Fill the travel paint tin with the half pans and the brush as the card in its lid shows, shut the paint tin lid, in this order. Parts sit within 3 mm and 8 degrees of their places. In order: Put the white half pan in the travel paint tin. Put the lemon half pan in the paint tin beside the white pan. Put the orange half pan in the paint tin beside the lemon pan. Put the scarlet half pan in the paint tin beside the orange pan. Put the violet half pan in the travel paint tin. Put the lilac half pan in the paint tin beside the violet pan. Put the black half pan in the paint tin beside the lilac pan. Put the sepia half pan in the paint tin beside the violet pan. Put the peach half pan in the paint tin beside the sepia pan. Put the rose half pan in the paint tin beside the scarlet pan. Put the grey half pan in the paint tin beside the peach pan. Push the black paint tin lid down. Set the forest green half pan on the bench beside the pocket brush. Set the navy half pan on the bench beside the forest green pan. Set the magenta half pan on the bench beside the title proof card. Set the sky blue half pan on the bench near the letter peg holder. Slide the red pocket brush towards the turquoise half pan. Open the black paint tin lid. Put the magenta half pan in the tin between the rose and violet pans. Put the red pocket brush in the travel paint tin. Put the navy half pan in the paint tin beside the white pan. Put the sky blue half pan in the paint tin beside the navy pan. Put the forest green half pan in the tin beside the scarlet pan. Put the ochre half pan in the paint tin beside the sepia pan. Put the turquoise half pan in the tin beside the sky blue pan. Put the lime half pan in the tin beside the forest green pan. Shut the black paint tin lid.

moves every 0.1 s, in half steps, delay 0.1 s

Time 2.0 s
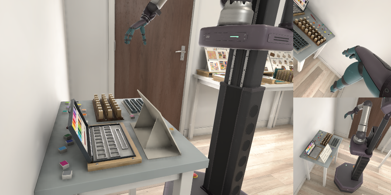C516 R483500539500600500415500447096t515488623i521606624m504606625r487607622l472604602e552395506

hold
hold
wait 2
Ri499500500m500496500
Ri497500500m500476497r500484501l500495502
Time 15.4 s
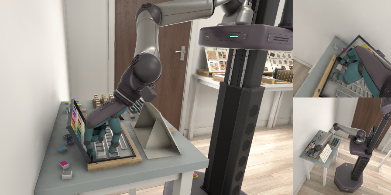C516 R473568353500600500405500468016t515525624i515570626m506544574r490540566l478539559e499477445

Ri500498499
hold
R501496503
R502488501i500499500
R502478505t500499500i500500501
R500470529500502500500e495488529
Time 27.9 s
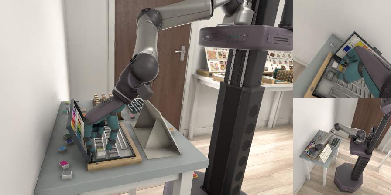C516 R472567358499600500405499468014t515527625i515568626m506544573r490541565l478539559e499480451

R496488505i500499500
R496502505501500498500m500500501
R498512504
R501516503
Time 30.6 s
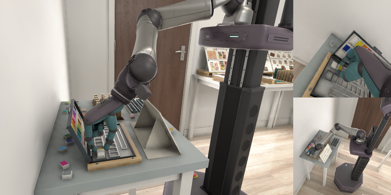C516 R471568358500600500405500468006t515531624i515561626m507544565r490541557l478541552e500480451

Rt500504499i501496499r500499500
Rt499500500i500499500l500499500
Rt500498500i500502500
Rt500496500i499504500
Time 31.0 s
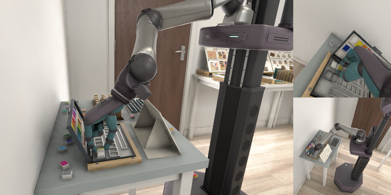C516 R471568358500600500405500468007t515531625i515562626m507544565r490541557l478541552e500480451

Rt500495500i499506500m500500502r500500502l500500501
Rt500495500i499506500m500501504r500500504l500500503
Rt500495500i499506499m500500504r500499503l501499503
Rt500496500i500506500r500500502
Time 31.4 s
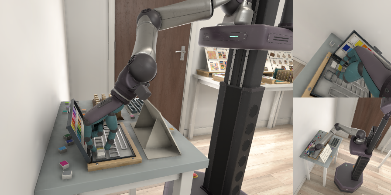C516 R471568358500600500405500468014t515526624i515565626m507545567r490541560l478541554e500480451

R500500500t500501500i500504500m499500502r500500502l500500502
Rm499500502r500500502l500500502
Rr500500502
Rm500500502r500500502l501500502
R502498501t500499500i500504500m500500502r500500502
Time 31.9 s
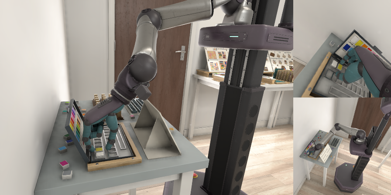C516 R471568358500600500405500468014t515526624i515567625m506544571r490541564l478540558e500480451

R502494501m500500502r500500502
Ri499504501m500500502r500500502l500500501
R499494502m500500502l500499501
hold
hold
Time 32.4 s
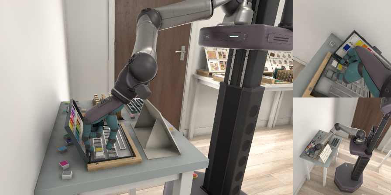C516 R471568358500600500405500468017t515525624i515571626m506544573r490541566l478539559e499480451

R502498501i500498500m500500501
Ri500497500
hold
hold
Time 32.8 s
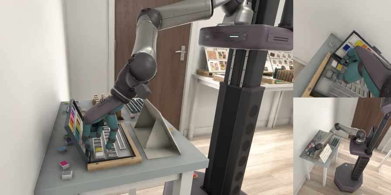C516 R471568358500600500405500468016t515525624i515569626m506544574r490541566l478539559e499480451

R502488501
R501476503e498494508
R498464513
R494462522
R494470522
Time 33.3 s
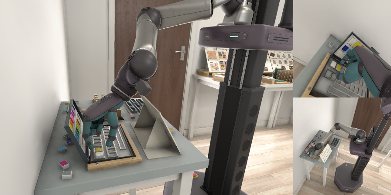C516 R471565359500600500405500468016t515525624i515569626m506544574r490541566l478539559e499479452

R498482514
hold
hold
hold
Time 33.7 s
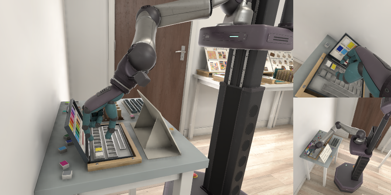C516 R470561361500600500405500468016t515525624i515569626m506544574r490541566l478539559e499476455

R496498531500518500500
R489496561499534502500e504508533
R478498596499554502500e508514548
R469498616499564502500e511518556
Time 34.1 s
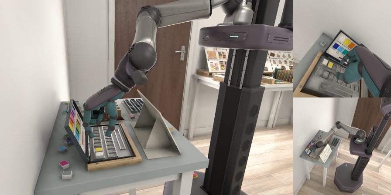C516 R469561368500600500402500481016t515525624i515569626m506544574r490541566l478539559e499477459

R458502629500574500500e512518554
R451504634500580500500e513518551
R442508634500582500500e514520544
R436510634502584501500e514520536
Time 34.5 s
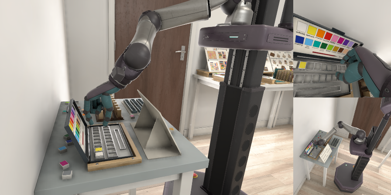C516 R461562388500600499403500523016t515525624i515569626m506544574r490541566l478539559e501480468

R430514633502584501500e514522527
R427516629503582499500e506510512
R425518624500580500500e498492504
R427518616500576500500e496496494
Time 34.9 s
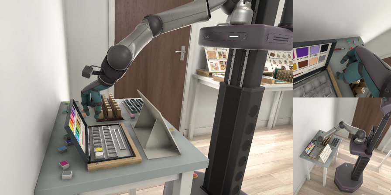C516 R450564409500600500422500563016t515525624i515569626m506544574r490541566l478539559e503482471

R431518602500568500500e499504488
R441516587500558500500e501512485
R461512559502538501500e501512485
R480506533502522501500
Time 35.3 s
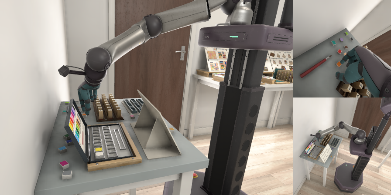C516 R440567423500600500448500585016t515525624i515569626m506544574r490541566l478539559e503483470

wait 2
R502498501500500500500
hold
R502498501500496500500
R502498501500476500500
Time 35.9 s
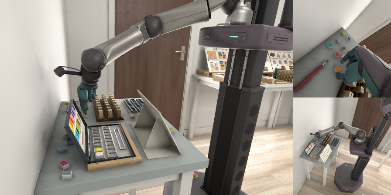C516 R439568425500600500451500587016t515525624i515569626m506544574r490541566l478539559e503483469

R502498501500454500500
R502498501500432500500
R502498501500420500500e514476569
R503498499500414500500
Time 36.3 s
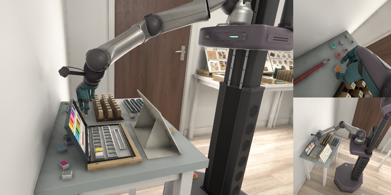C516 R439568425500600500435500576016t515525624i515569626m506544574r490541566l478539559e503481474

R504500500500412500500
R503498499498412499500
R503498499498412499500e520468565
R503498499497412501500
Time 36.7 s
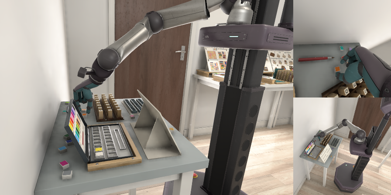C516 R439568425501600501405500533016t515525624i515569626m506544574r490541566l478539559e506474487

R504498500499410502500
R504498502499410502500e511454538
R504498502500412500500
R504498500498416499500
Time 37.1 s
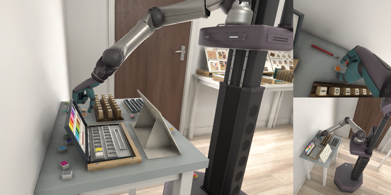C516 R439568425500600501401500484016t515525624i515569626m506544574r490541566l478539559e508468494

R504498497498420499500
R506502496498430499500
R500498500497444501500
R492490503498456504500
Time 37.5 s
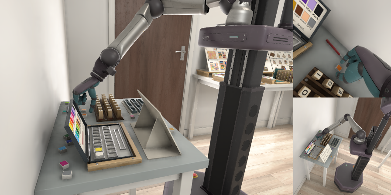C516 R440569424502600501415502448016t515525624i515569626m506544574r490541566l478539559e504456489

R487482505497464505500
R492482503498464504500
R499492502500452500500
R502496501500436500500
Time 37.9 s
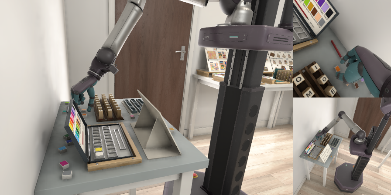C516 R439568425499600500431499428016t515525624i515569626m506544574r490541566l478539559e498441463

R504500500501422498500
R507500499501416498500e492540452
R506500501501412498500
R506500501501412498500
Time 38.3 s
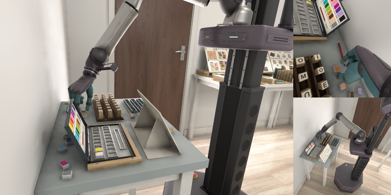C516 R438568425499600500465500406016t515525624i515569626m506544574r490541566l478539559e496446455

R506500501501414498500
R506498501501420498500
R505498503500438500500
R504498502500462500500
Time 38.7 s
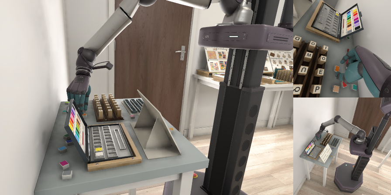C516 R439568425500600500510500401016t515525624i515569626m506544574r490541566l478539559e496456451

hold
hold
hold
hold
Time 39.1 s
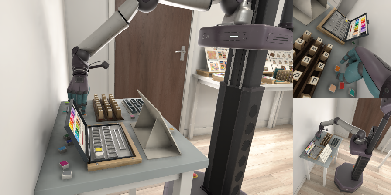C516 R439568425500600500522500402016t515525624i515569626m506544574r490541566l478539559e496459451

hold
hold
R504498497
hold
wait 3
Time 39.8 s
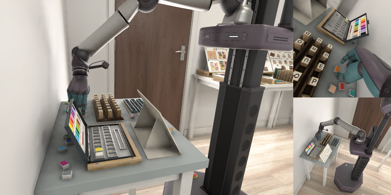C516 R439568424500600500522500402016t515525624i515569626m506544574r490541566l478539559e496458451

R502508501
R502516501
R502522501
R502520501
R502514501
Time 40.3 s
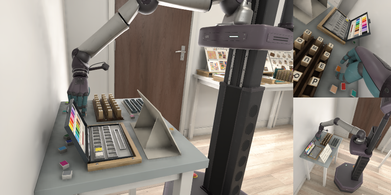C516 R439570424500600500522500402016t515525624i515569626m506544574r490541566l478539559e496462451

hold
hold
Rt500505500i500493500
hold
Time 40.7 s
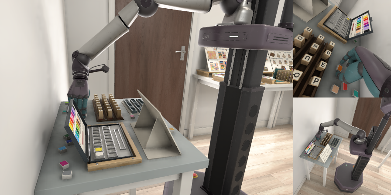C516 R439572425500600500522500402016t515525624i515569626m506544574r490541566l478539559e496463451

R502500501t500505500i501493500
Rt500505500i501492500
Rt500504500i501493500
Rt500502499i500496498
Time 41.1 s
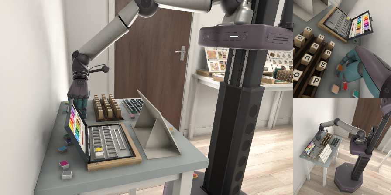C516 R439572425500600500522500402007t515530625i515561627m506544574r490541566l478539559e496463451

Ri500497498m500500498r500500499l501500499
Rr500500498
Rl500500498
Rm500499498
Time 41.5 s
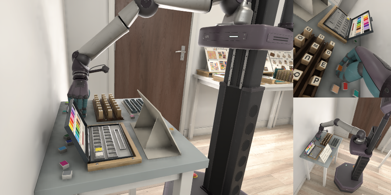C516 R439572425500600500522500402008t515529624i515560626m506544573r490541564l479539558e496463451

R503498499
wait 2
R503486499
R504474495500504500500
R517466479498518499500
